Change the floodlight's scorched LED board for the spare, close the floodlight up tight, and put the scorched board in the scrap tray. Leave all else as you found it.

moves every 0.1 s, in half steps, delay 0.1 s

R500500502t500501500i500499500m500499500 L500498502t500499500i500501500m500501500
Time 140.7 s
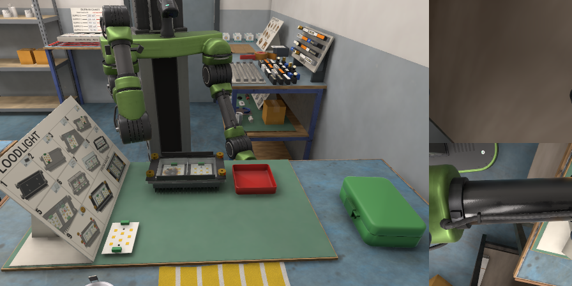C530 R420578503500600500541500409126t500425646i512574647m488574647e439600454 L572729439519588456465548580126t500575645i512426647m488426647e533662528

R500492500504500501500t500509500i500491500m500491500 Lt500491500i500509500m500509500
R503482494508500503500t500512500i500488500m500488500 L497498506t500488500i500512500m500512500
R504466487517500507500t500511500i500489500m500489500 L496500510498500500500t500489500i500511500m500511500
R507452481527500510500t500510499i500490499m500490499 L494502513496500499500t500489500i500511500m500511500
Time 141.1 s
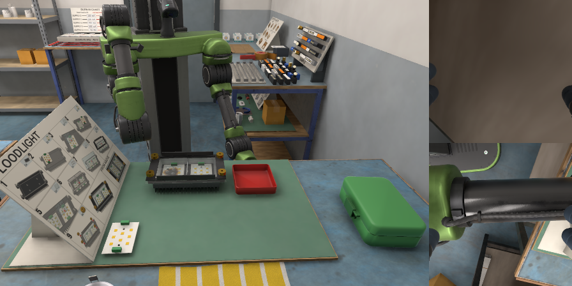C530 R420576502499600503541503409111t500435646i512563647m488563647e439600454 L572729439519588456465548580112t500565646i512436647m488436647e533662528

R510434473538500514500t500511500i500489500m500489500 L494506511494500497500t500489500i500511500m500511500
R514420466548500518500t500511500i500489500m500489500 L494510509491500494500t500489500i500511500m500511500
R517404458557502522500t500512500i500488500m500488500 L497506506485500493500t500489500i500511500m500511500
R518394452567502525500t500511500i500489500m500489500 L499502506481500493500t500489500i500511500m500511500
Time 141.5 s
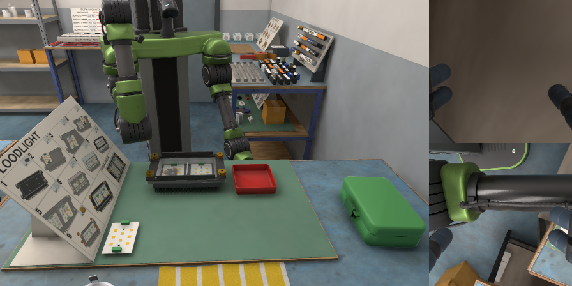C530 R422564497490596527539529413086t500448646i512551647m488551647e439600454 L571731441521586453466552578087t500553646i512449647m488449647e531666531

R520384451572502530500t500511500i500489500m500489500 L499494506477500490500t500489500i500511500m500511500
R520378451576502531500t500511500i500488500m500488500 L497488508477500490500t500489500i500511500m500511500
R523372449578502533500t500512500i500488500m500488500 L491488519481500491500t500489500i500512500m500512500
R523368449580502533500t500512500i500488500m500488500 L487490532t500488500i500512500m500512500
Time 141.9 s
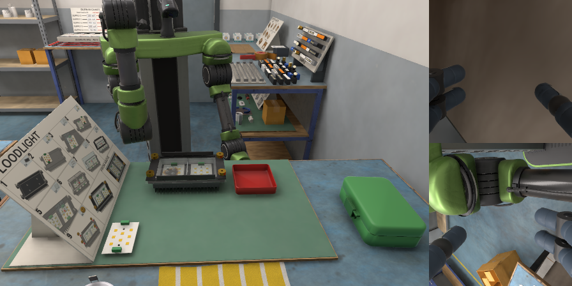C530 R425543489475572565529570434059t500461646i512537647m488537647e439600454 L571730441525578442469563571061t500540646i512461647m488461647e528672539

R523364445580502533500t500505499i500496499m500496499 L480494547494500497500t500499500i500501500m500501500
R526360441580502533500t500517495i500486497m500486497 L477496555t500488497i500509498m500509498
R529358434580502533500t500505499i500496499m500496499 L474498561498500500500t500495500i500505500m500505500
R530356428582500534500t500517495i500487497m500487497 L471498562t500488497i500509498m500509498
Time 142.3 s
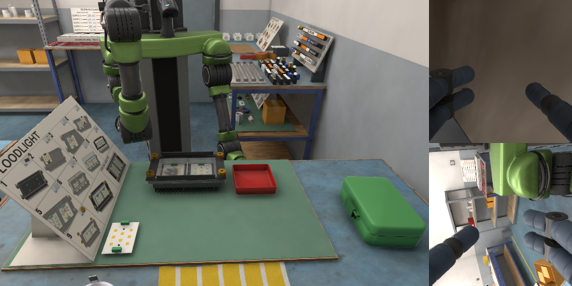C530 R430518480466527590511596475033t500475644i512525645m488526645e439600454 L568729449527575439470566569042t500529645i512470646m488470646e524678549

R533358420582500532500t500498502i500501501m500501501 L471500564t500477492i500519495m500519495
R537362413582500532500t500495502i500503501m500503501 L471500566t500494499i500505499m500505499
R540370403582500532500t500491503i500506502m500506502 L471500566t500508503i500496502m500496502
R542378393584500532500 L471498566i500490503m500490503
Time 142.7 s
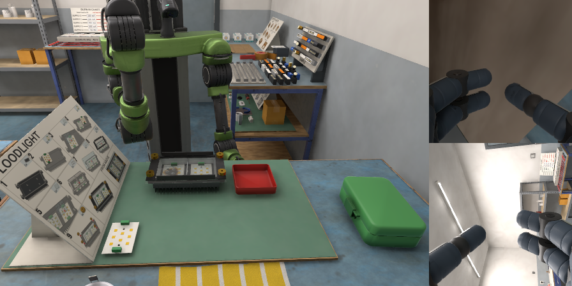C530 R436492465465475591492597523031t500476645i512524646m488524646e440600454 L563729461527575439470567568015t500515642i512483644m488483644e519683560

R546390384584498532500 L471498566
R549406374584498532500 L471498564
R553426365582498532500 L473498564
R556444359582500532500 L473498562
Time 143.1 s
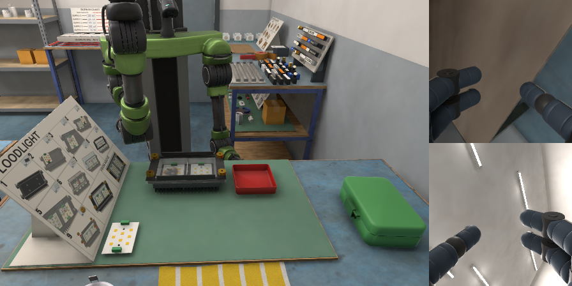C530 R445472443474430566475571566036t500473645i512526646m488526646e440600454 L558729472527575439470567568036t500527646i512474646m488474646e514686571

R557466353582500532500 L473494562
R559486352582500532500 L474488559
R559510352582500532500 L474482557
R559530354582500532500 L477480553
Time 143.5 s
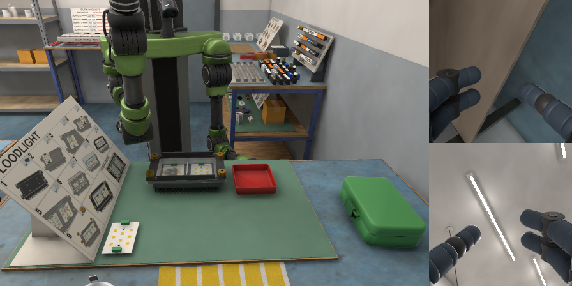C530 R456466415491404525465526590036t500473645i512526646m488526646e440601455 L553727483527575439470567568036t500527646i512474646m488474646e509688582

R556552359582500532500 L477480551
R552570367582500532500 L480482547
R551590379580500530500 L481484543
R547606388580500530500 L484488538
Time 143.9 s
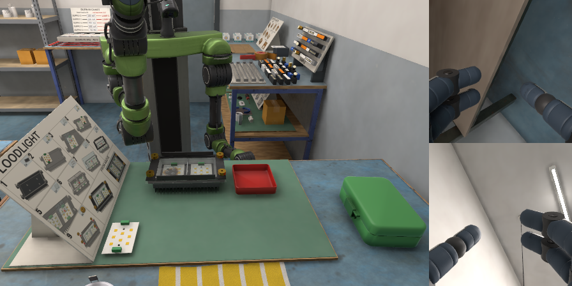C530 R466476389510403476465474590036t500473645i512526646m488526646e440602455 L549724492527575439470567568036t500527646i512474646m488474646e506688590

R540622403582500532500 L486492534
R534634416582498532500 L487496528
R527644436580498531500 L490496521
R522654451580500531500
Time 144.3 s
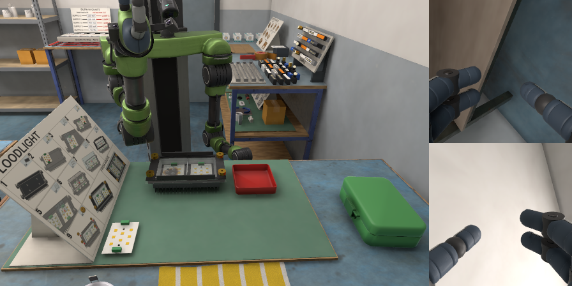C530 R474499370526429435474430566036t500473645i512526646m488526646e440602455 L547723497527575439470567568036t500527646i512474646m488474646e503687596

R515652470576500531500
R508644487572500528500
R502624502563500523500
R498602510552500519500
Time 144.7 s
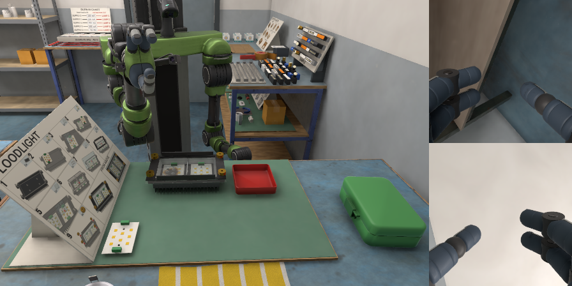C530 R477526364535470411489405528036t500473645i512526646m488526646e441603455 L546723498527575439470566568036t500527646i512474646m488474646e503687597

R496574513538500514500
R496552512527500510500
R496530510517500507500
R499514506
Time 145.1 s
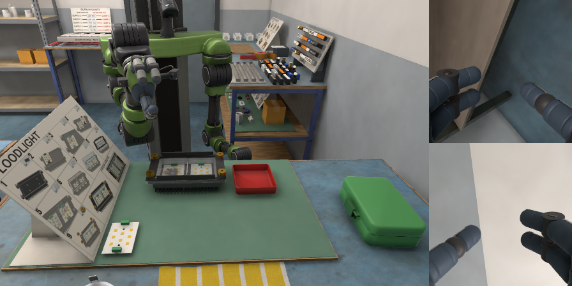C530 R477540366537493407497400506036t500473645i512526646m488526646e441603455 L546723498527575439470566568036t500527646i512474646m488474646e503687597

hold
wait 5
R497496504
hold
hold
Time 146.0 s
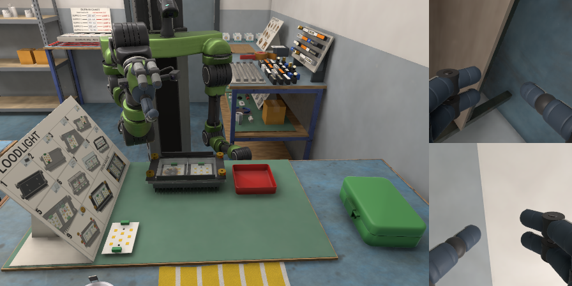C530 R477541366537496407499400504036t500473645i512526646m488526646e441602455 L546723498527575439470566568036t500527646i512474646m488474646e503687597

R500498502
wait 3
L500498502
L500494502
Re500500500 L500490502e500492498
Re500500502 L500488500e500486498
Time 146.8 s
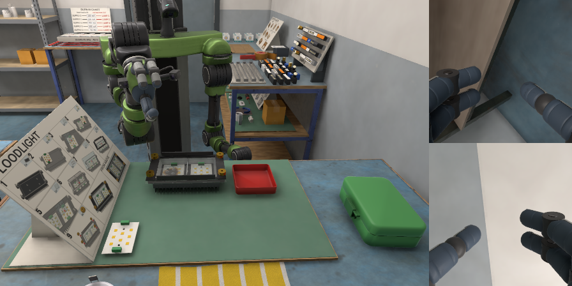C530 R477541366537496407499400504036t500473645i512526646m488526646e441602455 L546722498527575439470566568036t500527646i512474646m488474646e503687597

L500484500e500482498
Re500500502 L500482500e500482498
R500500502e500500502 L500480502e500480498
Re500500502 L500476502e500478498
